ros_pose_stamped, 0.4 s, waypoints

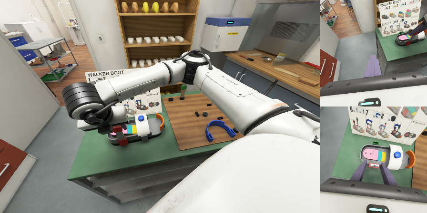R 470 -55 154, 40 -15 -90, -34 -94 0, 52. L 436 331 258, 66 -38 -65, -50 -87 0, 0. Base. Head -35 42. Camera 139 -48 525, 61 -42 -67, -57 -82 0
right_pose: {position: {x: 0.4704, y: -0.0552, z: 0.1536}, orientation: {x: 0.961, y: -0.168, z: 0.215, w: 0.039}}
right_gripper: {position: 0.0523}
left_pose: {position: {x: 0.4356, y: 0.3312, z: 0.2584}, orientation: {x: 0.877, y: -0.234, z: 0.406, w: 0.109}}
left_gripper: {position: 0.0000}
base: {forward: 0.0000, left: 0.0000, turn_left: 0.000}
head: {pan: -0.606, tilt: 0.730}

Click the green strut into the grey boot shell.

right_pose: {position: {x: 0.4706, y: -0.0554, z: 0.1723}, orientation: {x: 0.962, y: -0.168, z: 0.213, w: 0.040}}
left_pose: {position: {x: 0.4357, y: 0.3312, z: 0.2582}, orientation: {x: 0.877, y: -0.234, z: 0.406, w: 0.109}}
base: {forward: -0.0001, left: 0.0000, turn_left: 0.000}
head: {pan: -0.603, tilt: 0.730}
